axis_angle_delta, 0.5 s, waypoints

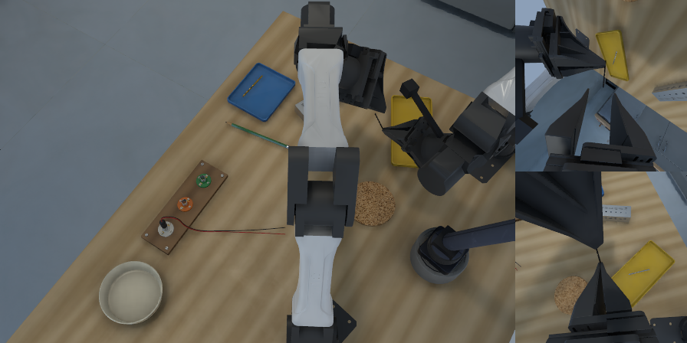R 219 -90 123, 66 -2 -75, 8 -99 9, 1. L 262 -84 170, -38 -66 -65, 85 3 -52, 40. Camera -19 452 1018, 35 -30 -89, -70 -71 -4

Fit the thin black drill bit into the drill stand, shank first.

right position: 0.0 0.0 0.0; rotation: 0.55 0.00 -0.84 0.1; gripper: 0.0
left position: -1.6 -0.2 -3.4; rotation: 0.17 0.97 -0.18 1.7; gripper: 1.4
